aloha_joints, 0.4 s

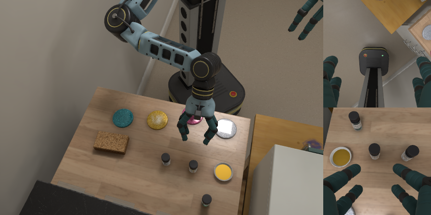R joints 19 63 -25 109 -147 82 -20, 514 -439 971, 42 -37 -83, -66 -75 0, 46, tips 19 -32 131, 19 31 131, -19 31 131, -19 -31 131. L joints 114 3 -95 69 -67 95 -24, 473 -44 1190, 0 0 -100, 0 -100 0, 112, tips 19 66 131, 19 -66 131, -19 -66 131, -19 66 131. Torso joints 776. Camera 767 -636 1704, -47 18 -87, 48 87 -7
[1.986, 0.055, -1.657, 1.206, -1.163, 1.661, -0.418, 1.00, 0.019, 0.066, 0.131, 0.019, -0.066, 0.131, -0.019, -0.066, 0.131, -0.019, 0.066, 0.131, 0.329, 1.106, -0.439, 1.897, -2.566, 1.432, -0.341, 0.41, 0.019, -0.032, 0.131, 0.019, 0.031, 0.131, -0.019, 0.031, 0.131, -0.019, -0.031, 0.131, 0.776]

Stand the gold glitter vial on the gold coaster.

[1.986, 0.055, -1.657, 1.206, -1.163, 1.662, -0.418, 1.00, 0.019, 0.066, 0.131, 0.019, -0.066, 0.131, -0.019, -0.066, 0.131, -0.019, 0.066, 0.131, 0.351, 1.091, -0.453, 1.859, -2.582, 1.406, -0.374, 0.41, 0.019, -0.032, 0.131, 0.019, 0.031, 0.131, -0.019, 0.031, 0.131, -0.019, -0.032, 0.130, 0.776]
